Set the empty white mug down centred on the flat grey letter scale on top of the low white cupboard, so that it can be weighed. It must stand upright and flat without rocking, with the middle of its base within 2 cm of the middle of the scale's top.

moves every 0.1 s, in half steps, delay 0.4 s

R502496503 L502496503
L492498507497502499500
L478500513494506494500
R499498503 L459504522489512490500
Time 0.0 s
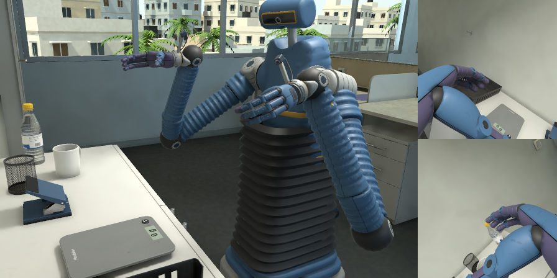C516 R439526581458517411409497542116t515473639i523611642m506611642r489611637e457623676 L521543471409540491499519598116t515527639i523389642m506389642r489389637e624637489

L446506530486516488500
L432510538482520485500
L422512544480522482500
L414512547479524480500e477460465
L412514548479526480500e471458466
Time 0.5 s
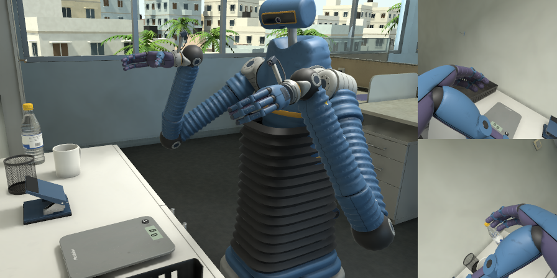C516 R439526581458517411410497542116t515473639i523611642m506611642r489611637e457623676 L513545475411545495507525597116t515527639i523389642m506389642r489388637e623634487

L412514548479526480500e461462470
L413514549479526480500e450466474
L411512550478526483500e440466477
R502496503 L411512550478526483500e436468482
L412514548479526480500e428470489
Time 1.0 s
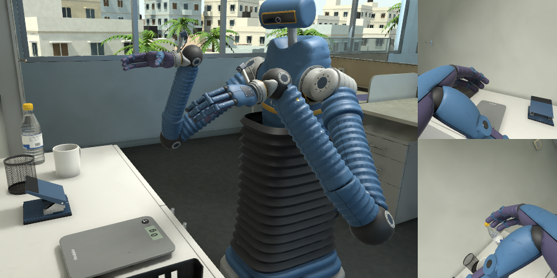C516 R439526581458517411410497542116t515473639i523611642m506611642r489611637e457623676 L491551486421561503533539586116t515527639i523389642m506389642r489388637e615623478

L412512548479526480500e421470493
L411512550479526480500
L410514551477526481500
L409512550478526483500
L411514550480526482500
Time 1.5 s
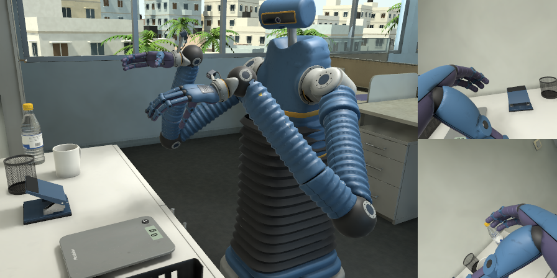C516 R439526581458517411410497543116t515473639i523611642m506611642r489611637e457622675 L468557499434575506559546566116t515527639i523389642m506389642r489388637e597613473

L411516550479526480500
L410516549479526480500
L410518549477526481500
L410520549477526481500
L409520547478524483500
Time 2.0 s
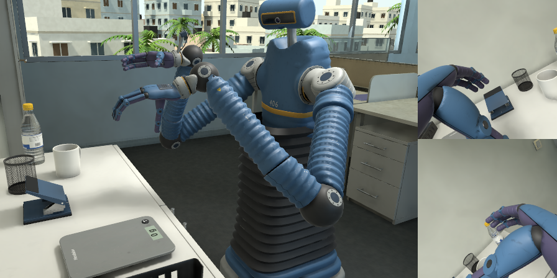C516 R439526581458517411410497543116t515473639i523611642m506611642r489611637e457622675 L444562511451587504580544541116t515527639i523389642m506389642r489388637e573605475

L408522545480524482500
L410524544479526480500
L412526543477526481500
L412530540478524483500
L415534537480524482500e426462544
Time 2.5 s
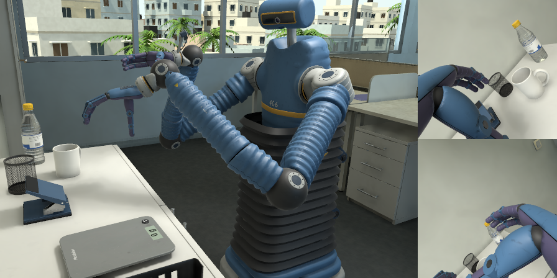C516 R439526581458517411410497543116t515473639i523611642m506611642r489611637e457622675 L421570522468594495594533513116t515527639i523389642m506389642r489388637e551596482

L422532530482520485500
L436528522487516489500
L454522513491510493500
L470514508
L484508505
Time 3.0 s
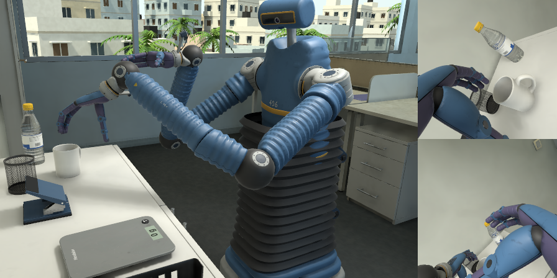C516 R439526581458517411410497543116t515473639i523611642m506611642r489611637e457622675 L399579531482597482598516487116t515527639i523389642m506389642r489388637e531586492

L495502503
hold
hold
hold
hold
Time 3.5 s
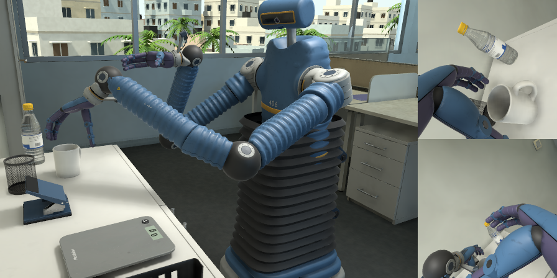C516 R439526581458517411409497542116t515473639i523611642m506611642r489611637e457622675 L391583533484597479598512482116t515527639i523389642m506389642r489388637e526585497

L503494501
L503492501
L503492501
hold
L503496501
hold
L498500501499500503500
L491508501501500509500
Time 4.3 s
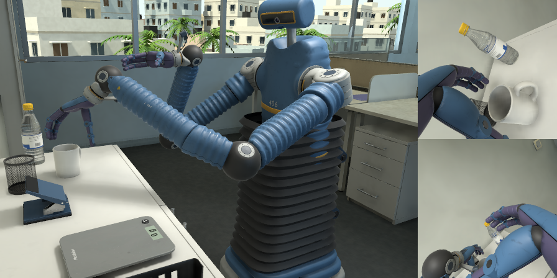C516 R439526581458517411409498542116t515473639i523611642m506611642r489611637e457622675 L391583533484597479598512482116t515527639i523389642m506389642r489388637e526584497

L487520501502500515500
L484530500505500520500
L487538501505502525500
L493546500505500527500
L500548500504500523500t500498501i500503500m500503500r500503500
L503542501502500515500t500495502i500504501m500502500
L504532500t500499500i500501500m500501500r500501500
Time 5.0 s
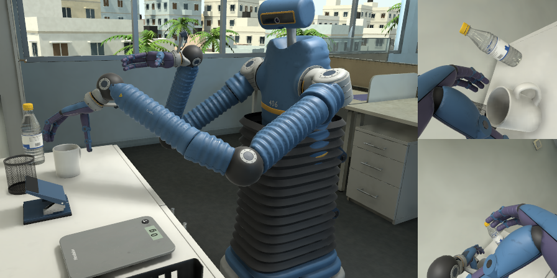C516 R439526581458517411409498542116t515473639i523611642m506611642r489611637e457622675 L387588533473594481595524483116t515527639i523389642m506389642r489388637e530593497

L504522502t500498501i500502500m500503500r500503500
L503512501t500495502i500503500r500503500
Lt500485505i500509501m500506500
Lt500499500i500501500m500502500
Lt500498501i500501500m500501500r500503500
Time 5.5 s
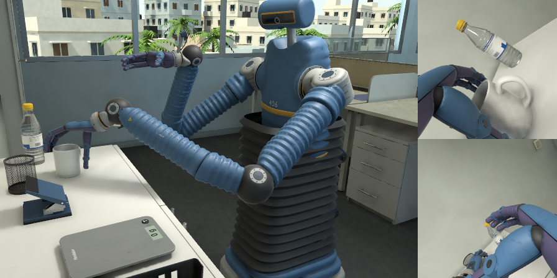C516 R439526581458517411409497542116t515473639i523611642m506611642r489611637e457622675 L386600533460590484591538483116t515524640i523392643m506391642r489391637e536604497

Lt500493501i500503500m500503500r500506500
Lt500501499i500501499r500502500
Lt500500498i500504499m500506500r500504500
Lt500500498i500505499m500508500r500506500
Lt500496502i500509500m500510500r500509500
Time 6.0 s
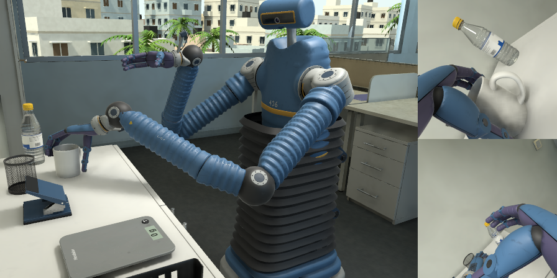C516 R439526581458517411409497542116t515473639i523611642m506611642r489611637e457622675 L386601532460590483591538483106t515518642i523396643m506396642r490395637e537604497

Lt500491500i500511500m500511500r500510500
Lt500490500i500511500m500501500r500511500
Lt500489499i500511500m500498500r500511500
Lt499495502i500501501m500501500r500505500
Lt500491502i500504500m500505499r500501500
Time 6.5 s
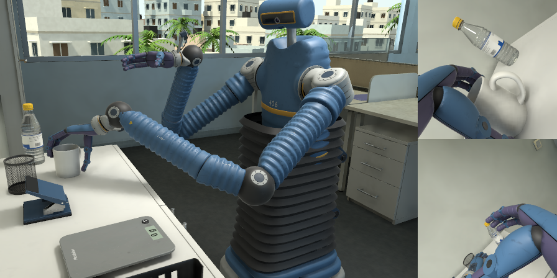C516 R439526581458517411409498542116t515473639i523611642m506611642r489611637e457622675 L386601532460590483591538483092t515513643i523405642m506406642r490405637e537604497

Lt501481500i499509499m500508499
Lt502475501i499516498m500509499
hold
Lt501477503r500503500
Lm500512499
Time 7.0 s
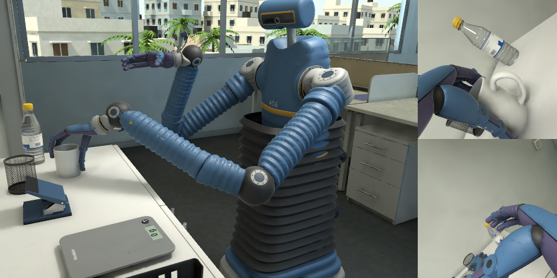C516 R439526581458517411409497542116t515473639i523611642m506611642r489611637e457622675 L386601532460590483591537483085t515509643i523410642m506408642r489412638e537604497

hold
hold
hold
L501496502
hold
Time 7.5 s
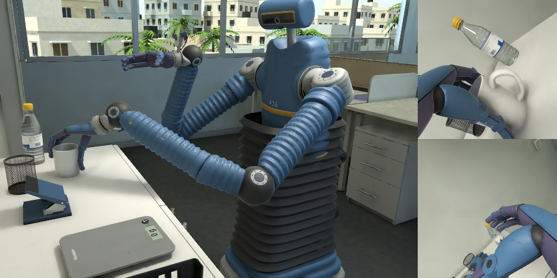C516 R439526581458517411409497542116t515473639i523611642m506611642r489611637e457622675 L386601533460590483591537483086t516508641i524407641m506406642r489409638e537604497

L502496503
Lt498478503
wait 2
L505482497i498520499r501504499e500490493
L510468494
L519452489
L528444484
L543442470501498502500
L559446458500494500500
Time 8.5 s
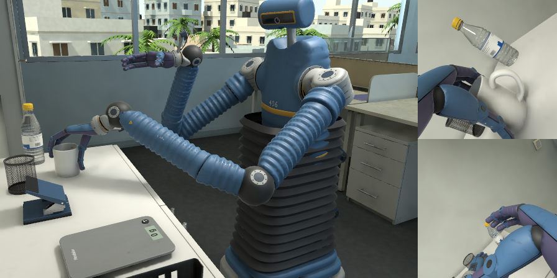C516 R439526581458517411409498542116t515473639i523611642m506611642r489611637e457622675 L387600532460590483591537483086t515508641i523407641m505405642r489409637e537602496

L572464445500492500500
L579478437500492500500
L580490431502494499500e574502452
L576490429500494500500e575498453
L573494427500494500500e575498458
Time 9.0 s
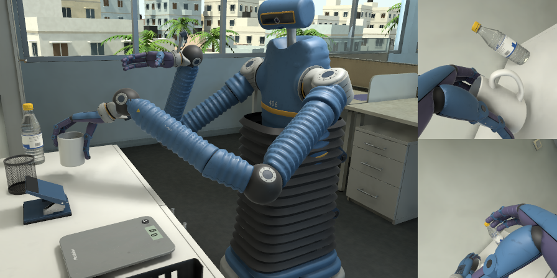C516 R439526581458517411409498542116t515473639i523611642m506611642r489611637e457622675 L397587524460590482591538486086t515508641i523407641m505405642r490409637e545599487

L569498424500492500500e575498462
L563494418500492500500
L560496418499494498500
L557494415499494498500
L557494415500492500500
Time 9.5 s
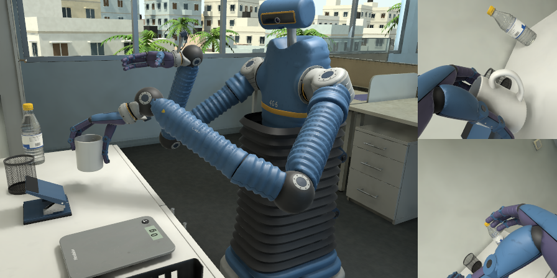C516 R439526581458517411409497542116t515473639i523611642m506611642r489611637e457622675 L417586505461590480592538491086t515508641i523407641m505405642r490409637e566599475

L557492415500492500500
L556494413500492500500t499477502m501512498
L552494411500492500500
L546494410500494500500e558480480
L543494407500494500500e552478481
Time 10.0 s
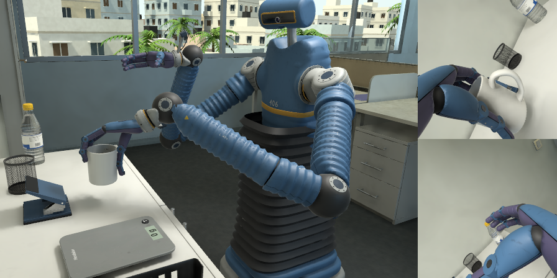C516 R439526581458517411409497542116t515473639i523611642m506611642r489611637e457622675 L433586482462590477592538498086t515508641i523407641m505406642r490409637e585596466

L539496405500492500500e545480485
L532496404500492500500
L526496403500492500500
L522502412500494500500
L521510422500494500500
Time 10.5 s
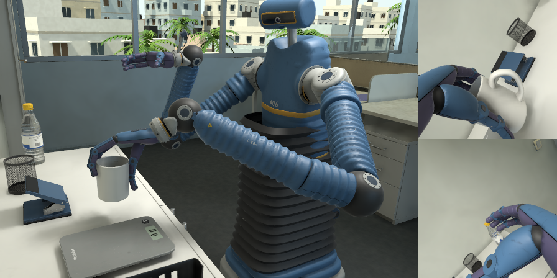C516 R439526581458517411409497542116t515473639i523611642m506611642r489611637e457623675 L446586457464590475592538503086t515507641i523406641m506405642r490408637e601591461

L515516440
L511520456
L507516473
L505512485
L503504493498500501500
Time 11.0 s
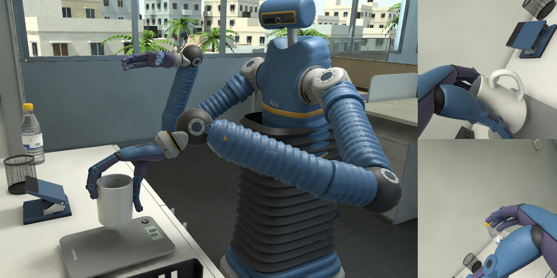C516 R439526581458517411409497542116t515473639i523611642m506611642r489611637e457623675 L452589433466590474592538509086t515507641i523406641m506405642r490408637e607589460

hold
hold
hold
hold
hold
